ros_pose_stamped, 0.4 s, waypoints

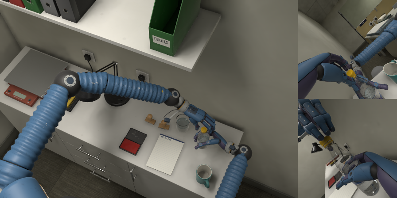R 735 -252 159, -56 82 -15, 82 57 3, 30, tips 13 15 147, 24 64 141, 6 55 140, -10 68 136. L 759 -263 275, 0 -41 -91, 3 91 -41, 58, tips 15 -7 144, 23 -79 142, 6 -82 142, -10 -77 137. Camera 15 -432 1741, 46 28 -84, 45 -89 -5
right_pose: {position: {x: 0.7353, y: -0.2519, z: 0.1591}, orientation: {x: -0.342, y: -0.675, z: -0.313, w: 0.574}}
right_gripper: {position: 0.0303}
right_thumb: {thumb_x: 0.0130, thumb_y: 0.0146, thumb_z: 0.1465}
right_index: {index_x: 0.0236, index_y: 0.0644, index_z: 0.1411}
right_middle: {middle_x: 0.0059, middle_y: 0.0555, middle_z: 0.1403}
right_ring: {ring_x: -0.0100, ring_y: 0.0684, ring_z: 0.1364}
left_pose: {position: {x: 0.7588, y: -0.2625, z: 0.2746}, orientation: {x: 0.013, y: 0.977, z: -0.211, w: 0.003}}
left_gripper: {position: 0.0582}
left_thumb: {thumb_x: 0.0154, thumb_y: -0.0070, thumb_z: 0.1439}
left_index: {index_x: 0.0226, index_y: -0.0787, index_z: 0.1423}
left_middle: {middle_x: 0.0058, middle_y: -0.0816, middle_z: 0.1420}
left_ring: {ring_x: -0.0100, ring_y: -0.0771, ring_z: 0.1370}

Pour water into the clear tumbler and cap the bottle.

right_pose: {position: {x: 0.7405, y: -0.2462, z: 0.1599}, orientation: {x: -0.419, y: -0.630, z: -0.378, w: 0.534}}
right_gripper: {position: 0.0154}
right_thumb: {thumb_x: 0.0157, thumb_y: 0.0401, thumb_z: 0.1457}
right_index: {index_x: 0.0209, index_y: 0.0436, index_z: 0.1354}
right_middle: {middle_x: 0.0057, middle_y: 0.0492, middle_z: 0.1380}
right_ring: {ring_x: -0.0103, ring_y: 0.0667, ring_z: 0.1363}
left_pose: {position: {x: 0.7579, y: -0.2633, z: 0.2755}, orientation: {x: -0.124, y: 0.969, z: -0.210, w: 0.030}}
left_gripper: {position: 0.0551}
left_thumb: {thumb_x: 0.0149, thumb_y: -0.0065, thumb_z: 0.1436}
left_index: {index_x: 0.0227, index_y: -0.0765, index_z: 0.1424}
left_middle: {middle_x: 0.0059, middle_y: -0.0767, middle_z: 0.1421}
left_ring: {ring_x: -0.0101, ring_y: -0.0776, ring_z: 0.1372}
